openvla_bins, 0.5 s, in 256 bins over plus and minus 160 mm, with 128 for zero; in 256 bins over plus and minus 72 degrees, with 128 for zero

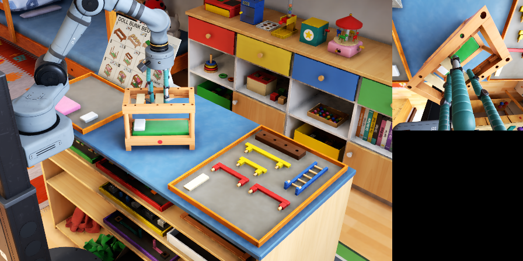R -128 -120 1837, 0 83 55, 100 -2 3, 52. Base. Camera 1106, 1 -83 -55

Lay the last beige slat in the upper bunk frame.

133 113 106 128 131 130 112 128 128 128
